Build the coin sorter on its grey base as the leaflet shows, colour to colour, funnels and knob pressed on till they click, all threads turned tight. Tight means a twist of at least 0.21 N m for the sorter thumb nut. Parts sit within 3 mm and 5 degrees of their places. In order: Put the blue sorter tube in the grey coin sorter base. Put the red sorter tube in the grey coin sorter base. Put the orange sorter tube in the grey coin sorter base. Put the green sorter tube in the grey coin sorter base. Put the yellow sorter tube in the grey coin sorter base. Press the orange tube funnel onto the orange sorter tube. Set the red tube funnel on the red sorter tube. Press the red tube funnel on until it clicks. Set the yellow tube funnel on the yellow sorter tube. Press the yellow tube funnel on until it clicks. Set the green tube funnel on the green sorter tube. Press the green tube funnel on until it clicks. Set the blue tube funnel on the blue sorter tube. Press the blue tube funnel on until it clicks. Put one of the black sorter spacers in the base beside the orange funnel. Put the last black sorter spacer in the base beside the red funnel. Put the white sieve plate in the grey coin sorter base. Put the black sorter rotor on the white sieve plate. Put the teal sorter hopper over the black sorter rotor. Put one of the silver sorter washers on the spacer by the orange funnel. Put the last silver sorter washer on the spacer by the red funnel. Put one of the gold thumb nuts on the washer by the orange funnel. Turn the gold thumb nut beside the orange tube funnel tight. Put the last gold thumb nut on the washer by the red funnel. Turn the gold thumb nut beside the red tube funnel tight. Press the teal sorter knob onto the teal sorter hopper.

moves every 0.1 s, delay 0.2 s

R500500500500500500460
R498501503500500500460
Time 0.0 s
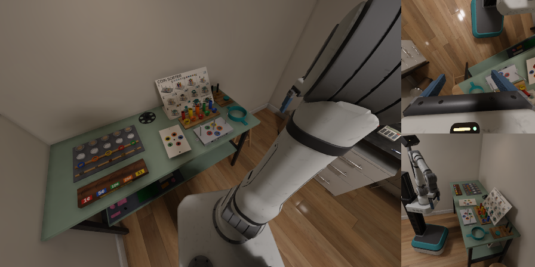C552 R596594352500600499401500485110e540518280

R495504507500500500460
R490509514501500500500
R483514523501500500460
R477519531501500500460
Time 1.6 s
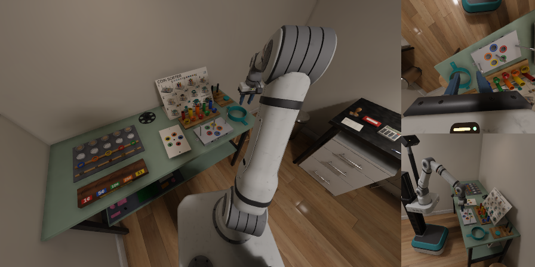C552 R558627405499600509401501484038e540531317

R471524541
R471524541503500500500
R471525541503500501500
R471525540503499501500
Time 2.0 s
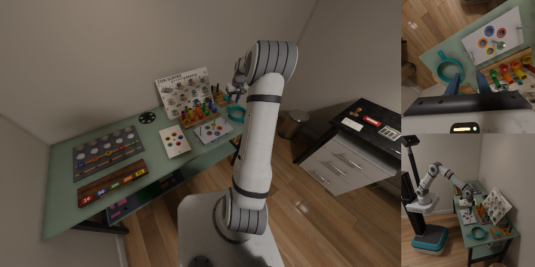C552 R547636421499599511401500484038e537538328

R471524540503499501500
R471524540503500500500
R472524541503500500500
R472524540503500501500
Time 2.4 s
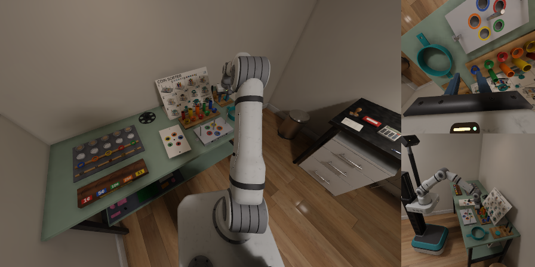C552 R534647438498599515401500483038e533551342

R473524539503500501500
R476521535
R480517529502499500500
R486511521
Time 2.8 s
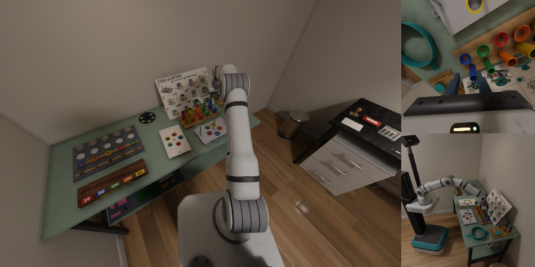C552 R523658455497598518401500484038e527570354

R491507512
R496503506
R499501502
hold
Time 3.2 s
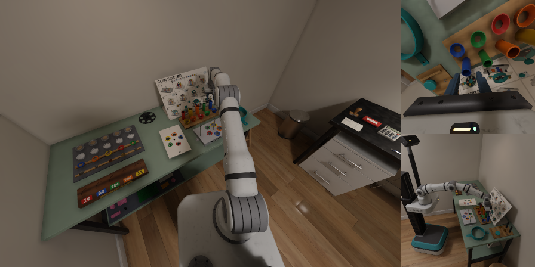C552 R517662463497598519401501483038e523585360

R500500500
hold
hold
hold
R501502501
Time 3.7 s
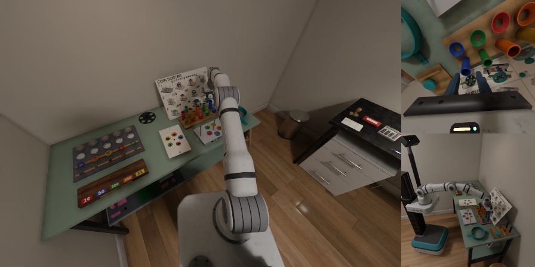C552 R517662463497598520401501483038e523586361

R502506503
R504513504
R504517504
R502517502
R500514501
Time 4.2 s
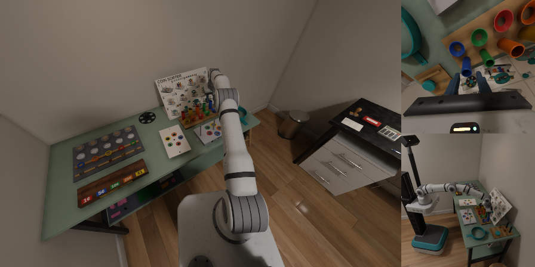C552 R518665464497598520401501483038e523590362

R500510500
R500507500
R500503500
R500501499
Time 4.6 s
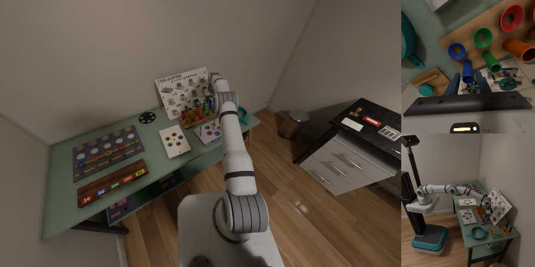C552 R518672465497598519401500483038e524594363

hold
hold
hold
hold
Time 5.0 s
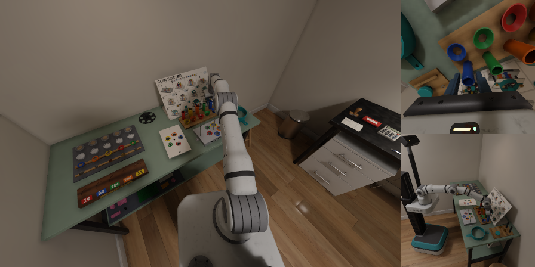C552 R518673465497598520401500483038e524594363

R500499500500501500485
hold
hold
hold
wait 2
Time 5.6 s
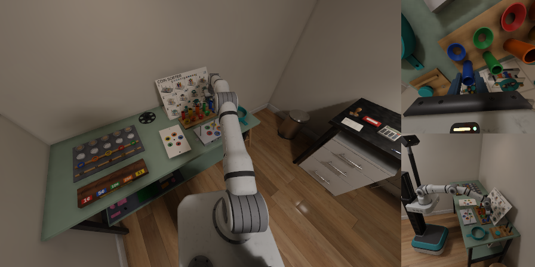C552 R518673465497598520401501484027e523594363

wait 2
R500495500
R500490500
R500483500
R500478499
R501470497
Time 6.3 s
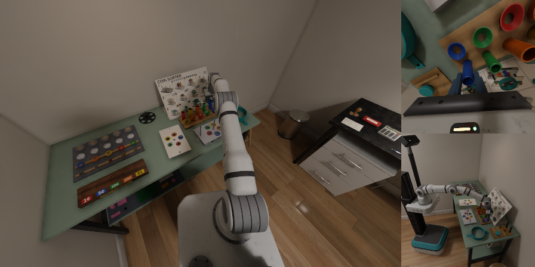C552 R518670465497598520401501484027e524592362

R503463494
R509464483500499500500
R514472470
R519482459
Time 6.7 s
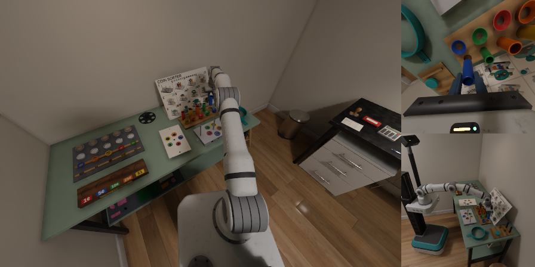C552 R519659464497598520401501484027e524586360

R521491453
R520498450
R518500448
R513500447
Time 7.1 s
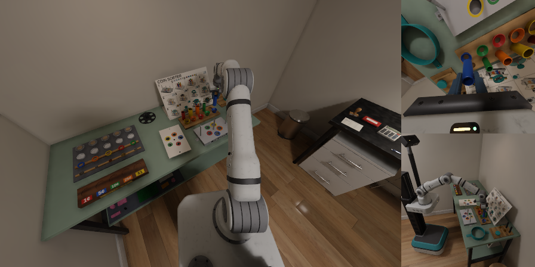C552 R527650446497598520401500483027e529556345

R508500446
R501500446
R496500446
R492502447
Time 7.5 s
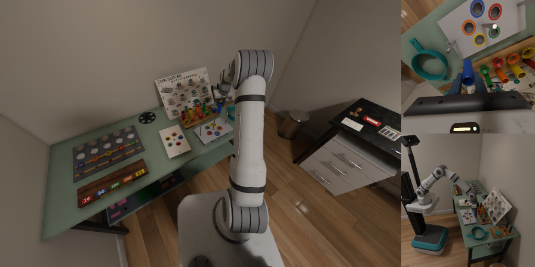C552 R532650423497598520402500483027e530541331

R490505449
R490512454
R492520461
R495526475
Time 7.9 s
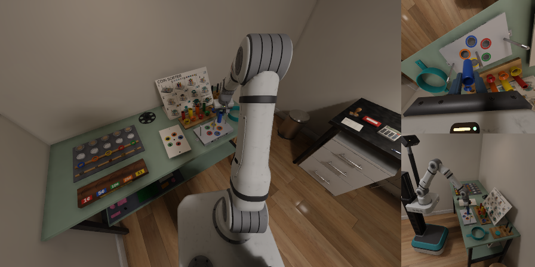C552 R528652401497598520402500483027e529531319

R497527488
R499520496500499500500
R500512499
R500505500
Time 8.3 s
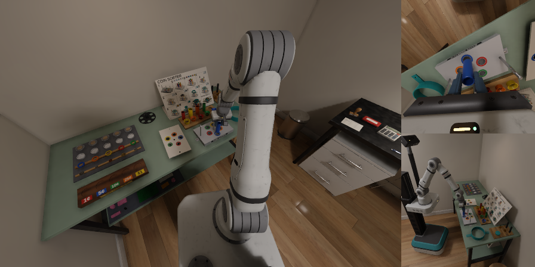C552 R526662392497598520402500482027e528533321

hold
R500501501
hold
hold
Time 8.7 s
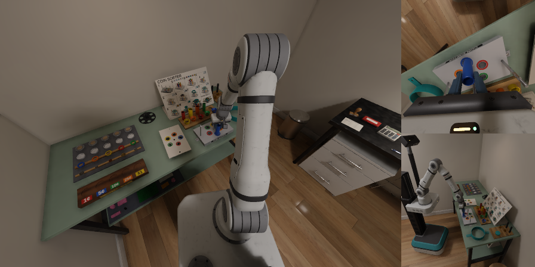C552 R526665392497598520402500482027e528534322

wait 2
R500500501
R501501503
R502502504
R502503504
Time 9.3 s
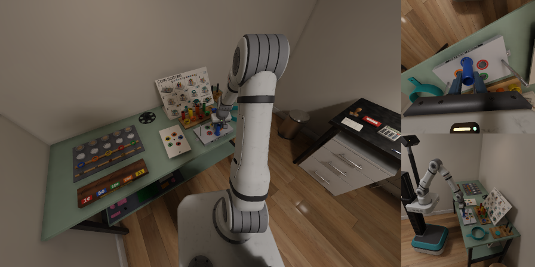C552 R526665393497598520402500482027e528534323

R501504502
R500504500
R500505499
R500505500
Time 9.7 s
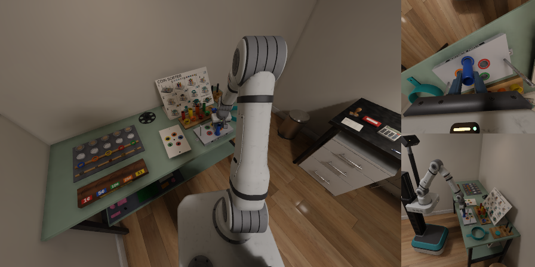C552 R527667394497598520402500482027e528535325

R500506500
R500506500
R500506500
R500505500
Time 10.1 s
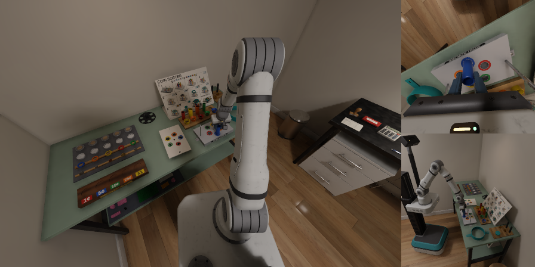C552 R527669394497598520402500482027e528536326

R500504500
R500503500
hold
hold
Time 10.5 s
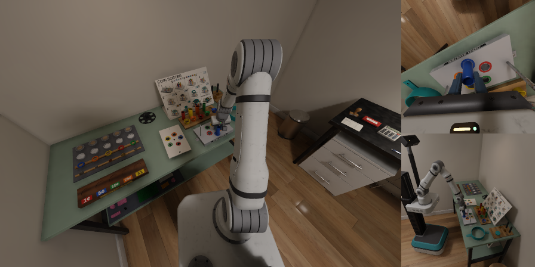C552 R527671394497598520402500482027e528538328

R500501500500500500510
hold
hold
hold
R500497499
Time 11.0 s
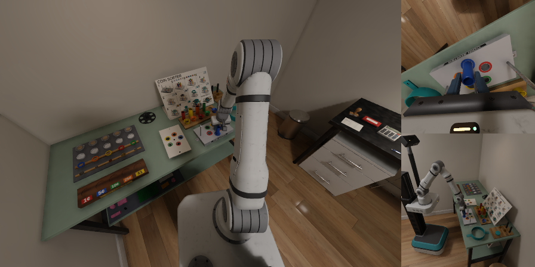C552 R527671394497598520402500482037e528538328

R500493499
R500487499
R500481500499499500500
R497474502
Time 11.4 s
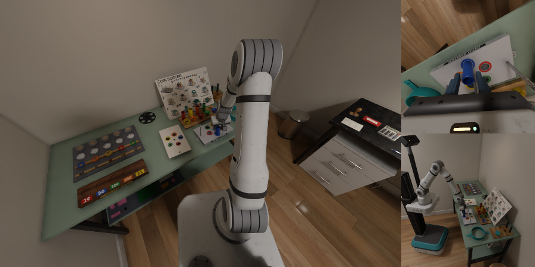C552 R527669393497598520402500482037e528536326

R492468505498498500500
R482469511497497500500
R470477518497497499500
R461487524497497499500
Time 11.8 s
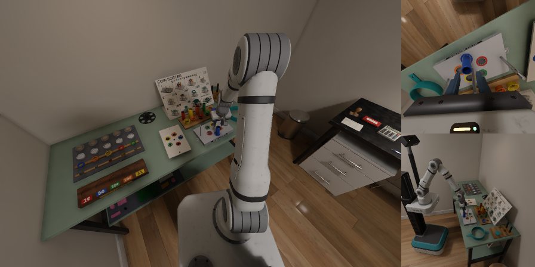C552 R524658395496598518402500479037e527532320

R456494527496497499500
R456498528496497499500
R456500528497497500500
R455500527497496500500
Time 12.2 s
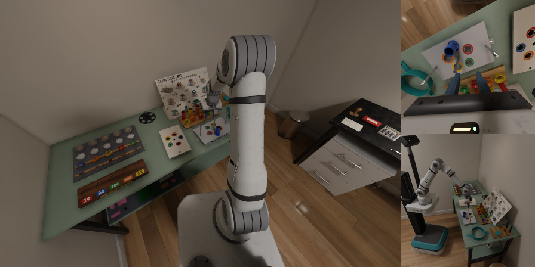C552 R507652405497599512403501475037e518538327

R455500527497496499500
R456500528496497499500
R456500528496497499500
R457502527497496499500
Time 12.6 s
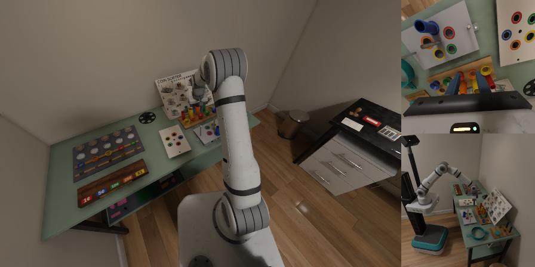C552 R488652417499600507405501470037e508549337

R458507525498497499500
R466513521498497500500
R476518515498498500500
R486517509499499500500
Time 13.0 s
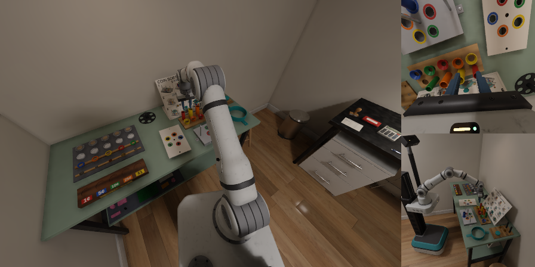C552 R470654428500600502406501466037e499565346

R494513504500499500500
R499508501
hold
hold
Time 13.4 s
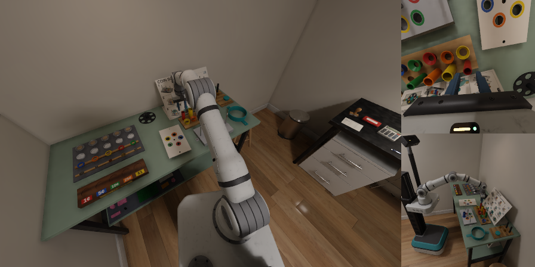C552 R465661432501600500407501464037e496572349

R500499500
hold
hold
R500506501
R501512501
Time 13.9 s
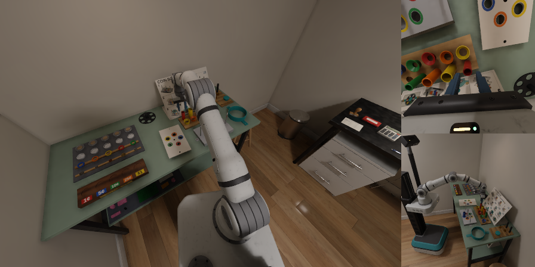C552 R465662432501600500407501464037e496573349

R501519501
R501522501
R500519500
R500512500
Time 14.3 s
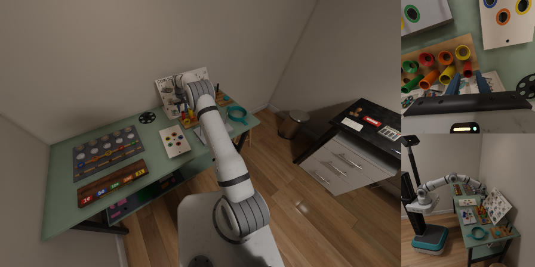C552 R465666432501600500407500464037e496575350

R500505499
R500502500
hold
hold
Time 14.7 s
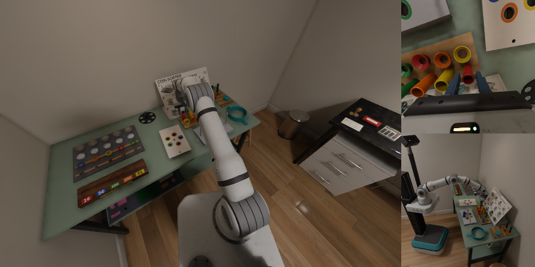C552 R465672432501600500407500464037e495578352

R500499500500500500484
hold
hold
hold
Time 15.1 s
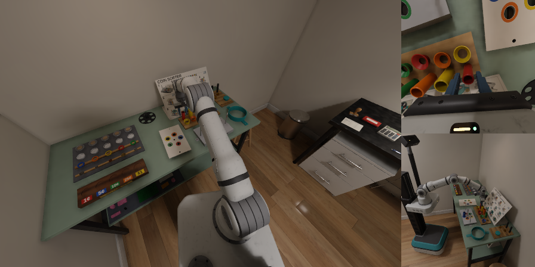C552 R465672433501600500407500464030e495578352

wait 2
R500495499
R501489499
R502482498
R507478495
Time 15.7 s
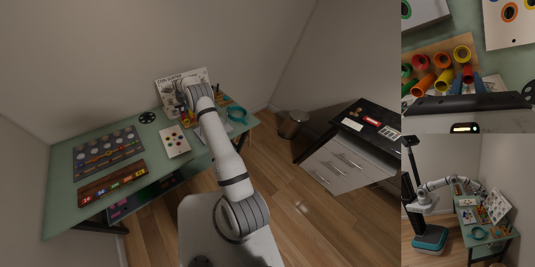C552 R465672432501600500407501464025e495578351

R518477486
R530478476
R538483469499499500500
R542489467
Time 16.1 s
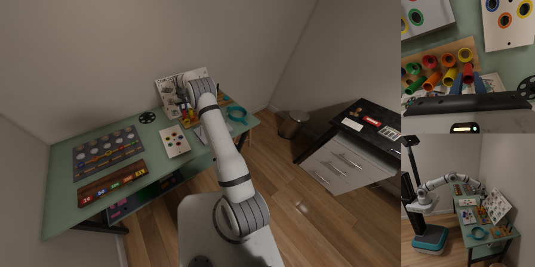C552 R471662428500600500407500464025e500564346

R543493466
R544493465
R544493465
R543494466
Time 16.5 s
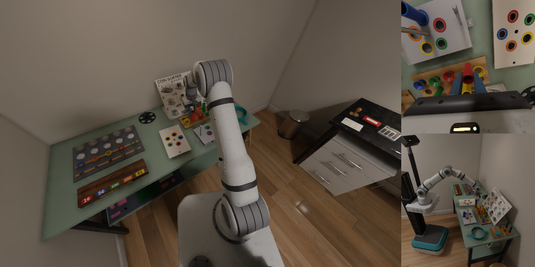C552 R488658414500600500407500463025e510548336

R542498467500499500500
R538503470
R529512478
R518518486
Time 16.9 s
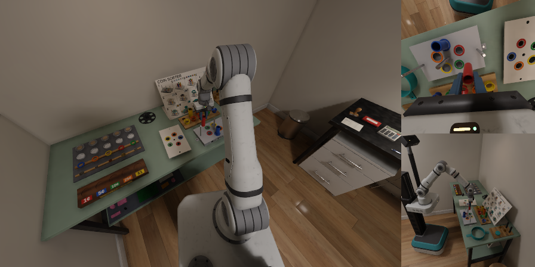C552 R507656400500600500407500462025e519538327

R508517493
R502512498
R500506500
R500503500
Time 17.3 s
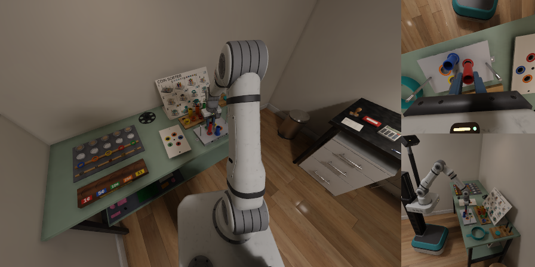C552 R513662394500600500408500462025e521538328

hold
R500500500
hold
hold
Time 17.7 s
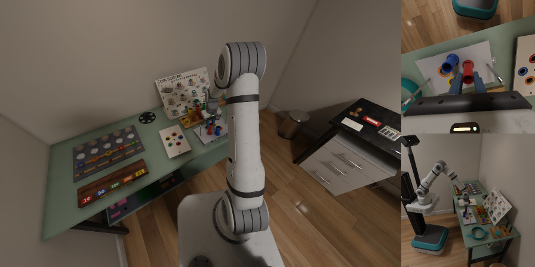C552 R513664394500600500408500462025e521539329

hold
R500500500
R499502500
R499503500
R500504500
R500505500
R500506500
